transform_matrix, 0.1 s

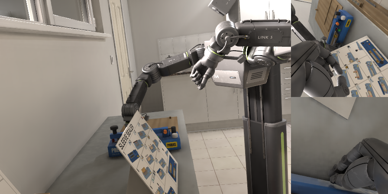R 550 -188 36, -34 -30 -89, 67 59 -46, 0, tips 12 34 105, 20 39 105, 5 41 105, -8 35 51, -18 33 46. L 471 270 367, 57 -2 -82, 34 92 21, 0, tips 15 -31 91, 16 -48 92, 6 -37 62, -8 -34 56, -18 -33 50. Base. Camera 1009 1031 535, -40 -90 -18, -90 42 -13
right matrix: -0.666 0.665 -0.339 0.550 0.746 0.592 -0.304 -0.188 -0.002 -0.455 -0.890 0.036; gripper: 0.000; thumb: 0.012 0.034 0.105; index: 0.020 0.039 0.105; middle: 0.005 0.041 0.105; ring: -0.008 0.035 0.051; little: -0.018 0.033 0.046
left matrix: -0.749 0.338 0.571 0.471 0.396 0.918 -0.024 0.270 -0.532 0.208 -0.821 0.367; gripper: 0.000; thumb: 0.015 -0.031 0.091; index: 0.016 -0.048 0.092; middle: 0.006 -0.037 0.062; ring: -0.008 -0.034 0.056; little: -0.018 -0.033 0.050
base: 0.000 0.000 0.000

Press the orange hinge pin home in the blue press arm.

right matrix: -0.665 0.665 -0.340 0.546 0.746 0.592 -0.304 -0.196 -0.001 -0.456 -0.890 0.037; thumb: 0.013 0.038 0.103; index: 0.020 0.040 0.104; middle: 0.005 0.040 0.104; ring: -0.008 0.035 0.052; little: -0.017 0.033 0.047
left matrix: -0.748 0.338 0.571 0.471 0.397 0.918 -0.023 0.269 -0.532 0.210 -0.821 0.367; middle: 0.006 -0.037 0.063; ring: -0.009 -0.034 0.056
